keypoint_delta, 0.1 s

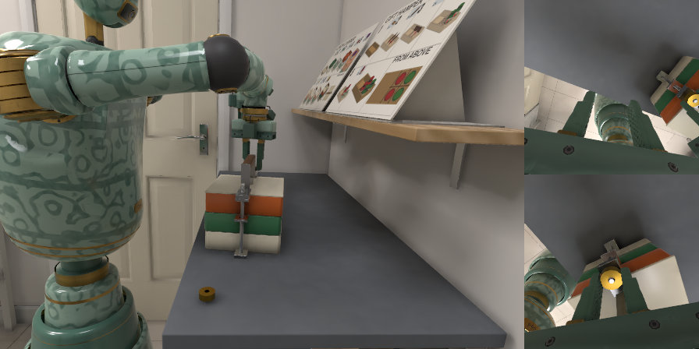R -18 168 858, 0 100 0, 96 0 -29, 25. L -58 95 1015, 0 100 -1, 23 -1 -97, 44. Base. Camera 335, 1 22 98, 100 -4 0

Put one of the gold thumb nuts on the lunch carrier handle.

R501500499486499504513499496 L500500500498499505500499496 B500500500
